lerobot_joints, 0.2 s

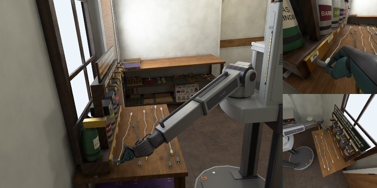R joints -30 71 246 -55 -67 149, 787 247 40, 62 5 -79, 9 -100 1, 0, tips 16 43 121, 17 58 121, 6 36 83, -8 30 72, -16 30 63. Torso joints 686. Base. Camera 620 1231 798, 2 -94 -34, -100 1 -8
{"j1.pos": -30.2, "j2.pos": 70.9, "j3.pos": 245.9, "j4.pos": -55.1, "j5.pos": -67.4, "j6.pos": 149.3, "grip.pos": 0, "thumb_x.pos": 16.3, "thumb_y.pos": 43.3, "thumb_z.pos": 121.3, "index_x.pos": 17.2, "index_y.pos": 58.2, "index_z.pos": 121.5, "middle_x.pos": 6.4, "middle_y.pos": 36.0, "middle_z.pos": 82.7, "ring_x.pos": -8.3, "ring_y.pos": 29.6, "ring_z.pos": 72.3, "little_x.pos": -16.4, "little_y.pos": 30.3, "little_z.pos": 63.2, "t1.pos": 685.9, "forward.pos": 0.0, "left.pos": 0.0, "turn_left.pos": 0.0}

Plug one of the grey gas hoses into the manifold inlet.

{"j1.pos": -30.2, "j2.pos": 70.9, "j3.pos": 245.7, "j4.pos": -55.1, "j5.pos": -67.4, "j6.pos": 149.4, "grip.pos": 0, "thumb_x.pos": 17.2, "thumb_y.pos": 57.5, "thumb_z.pos": 115.5, "index_x.pos": 18.9, "index_y.pos": 46.5, "index_z.pos": 117.4, "middle_x.pos": 6.5, "middle_y.pos": 34.1, "middle_z.pos": 79.0, "ring_x.pos": -8.3, "ring_y.pos": 28.8, "ring_z.pos": 68.8, "little_x.pos": -15.8, "little_y.pos": 29.6, "little_z.pos": 60.5, "t1.pos": 685.9, "forward.pos": 0.0, "left.pos": 0.0, "turn_left.pos": 0.0}
